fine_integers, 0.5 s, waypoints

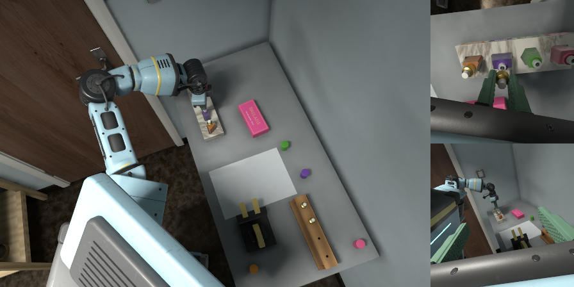R 379 -50 442, -15 99 -7, 99 15 -2, 110. L 138 691 132, -1 0 -100, -10 99 1, 20. Base. Camera 365 127 1171, -14 36 -92, 99 11 -11
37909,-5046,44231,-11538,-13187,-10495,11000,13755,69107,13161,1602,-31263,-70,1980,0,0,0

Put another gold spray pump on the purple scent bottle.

37890,-5030,44247,-11537,-13187,-10494,11000,13743,69107,11832,1596,-31259,-72,993,-11,4,0
